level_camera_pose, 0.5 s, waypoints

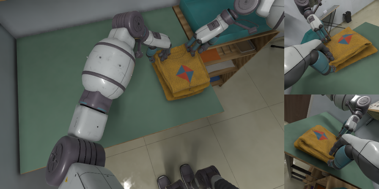R 272 646 488, -8 100 -3, -96 -9 -28, 20, tips 22 39 153, 30 79 155, 6 80 154. L 84 646 447, 3 100 1, -94 3 -34, 22, tips 21 -37 153, 30 -80 155, 6 -79 154. Base. Camera 721, 2 93 38, 100 -2 0
R568661372492600497404491472020t500500500i500500500m500500500 L521662362503600501406503466022t500500500i500500500m500500500 B500500500

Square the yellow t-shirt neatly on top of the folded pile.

R570661373492600497404492472016t500501500i500497499m500498499 L519661361503600501406503465022i499501499
